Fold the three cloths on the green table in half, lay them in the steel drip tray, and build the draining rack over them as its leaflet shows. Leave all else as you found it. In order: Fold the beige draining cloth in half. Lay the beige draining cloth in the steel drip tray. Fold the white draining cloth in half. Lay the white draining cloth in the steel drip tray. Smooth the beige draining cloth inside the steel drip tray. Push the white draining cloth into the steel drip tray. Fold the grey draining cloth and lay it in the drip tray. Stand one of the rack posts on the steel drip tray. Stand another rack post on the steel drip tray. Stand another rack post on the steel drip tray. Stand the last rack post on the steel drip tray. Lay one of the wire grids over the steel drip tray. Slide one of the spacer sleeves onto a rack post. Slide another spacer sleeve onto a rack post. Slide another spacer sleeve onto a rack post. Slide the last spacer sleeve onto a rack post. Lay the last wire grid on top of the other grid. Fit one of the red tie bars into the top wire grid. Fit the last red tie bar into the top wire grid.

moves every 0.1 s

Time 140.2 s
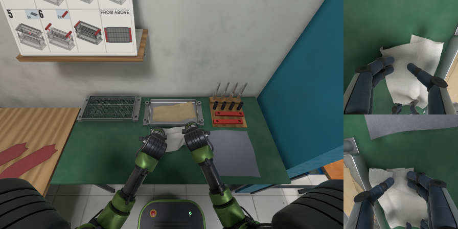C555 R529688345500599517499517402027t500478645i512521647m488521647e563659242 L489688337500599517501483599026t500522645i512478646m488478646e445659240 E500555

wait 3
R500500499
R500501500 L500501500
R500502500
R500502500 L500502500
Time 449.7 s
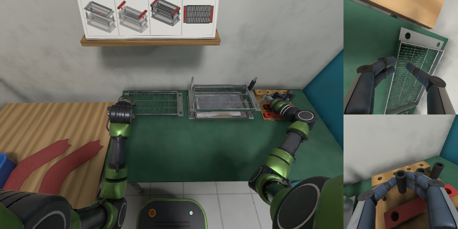C555 R644659393532538587594500466016t500485645i512518646m488517646e584645276 L445663369495593537486462591022t500520646i512482647m488481646e444656255 E500555

R499471500
R499467499
R498463499
R496459499
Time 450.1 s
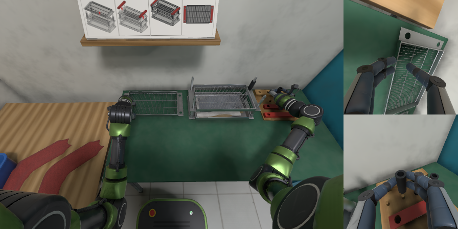C555 R644649394532538587594500466016t500485645i512518646m488517646e585644277 L445663369495593537486462591022t500520646i512482647m488481646e444656255 E500555

R494457499
R491456499
R489456498
R481456497500498499500
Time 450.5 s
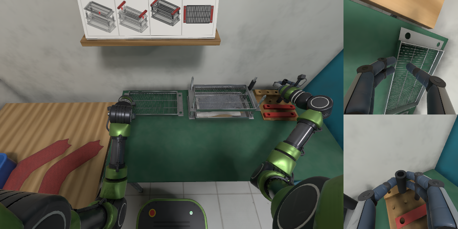C555 R642637394532538587594500466016t500485645i512518646m488517646e586643279 L445663369495593537486462591022t500520646i512482647m488481646e444656255 E500555

R473457495500497500500
R462459493500495500500
R454463491501494500500
R450471491501492500500
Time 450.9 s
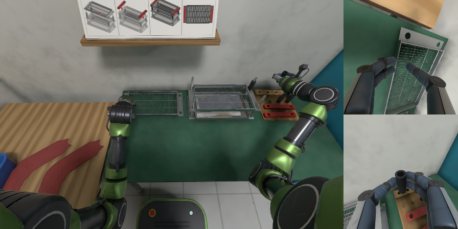C555 R633623392529538588595500469016t500485645i512518646m488517646e584643280 L445663369495593537486462591022t500520646i512482647m488481646e444656255 E500555

R448479492500491500500
R446487493500489500500
R444492495500487500500
R443494496500485500500
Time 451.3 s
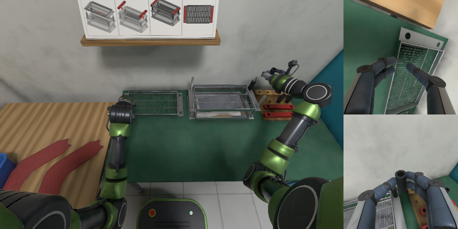C555 R612616390517538591598500481016t500485645i512518646m488517646e579646279 L445663369495593537486462591022t500520646i512482647m488481646e444656255 E500555

R441495498500484500500
R440496500500484500500
R439497501500483500500
R440497502501483500500
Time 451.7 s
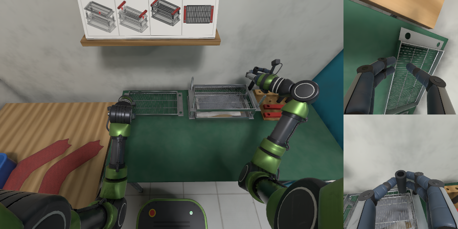C555 R592615390501538593600500500016t500485645i512518646m488517646e575647279 L445663369495593537486462591022t500520646i512482647m488481646e444656255 E500555

R442498502501483500500
R443498503500483500500
R445499504500483500500
R446499505500484501500
